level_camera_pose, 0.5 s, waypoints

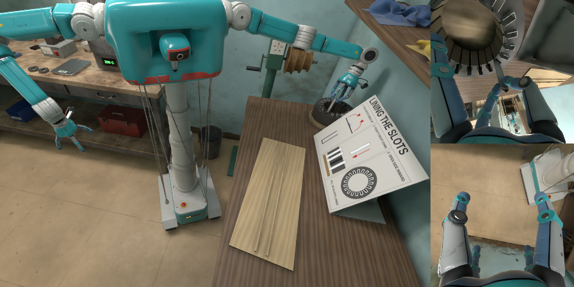R -619 687 692, -5 97 24, 66 21 -72, 126, tips 0 -73 123, 72 0 123, 0 72 123, -72 0 123. L 601 550 869, -37 89 -26, 67 6 -74, 5, tips 0 11 123, 98 0 107, 0 -8 123, -97 0 107. Base. Camera 1605, 2 71 71, 100 -3 0
R345672423495597524566521428126t500500500i500500500m500500500r500500500 L650638467463589474567506426005t500500500i500500500m500500500r500500500 B500500500

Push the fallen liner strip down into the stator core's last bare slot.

L650638467461589475566508425004r499500499
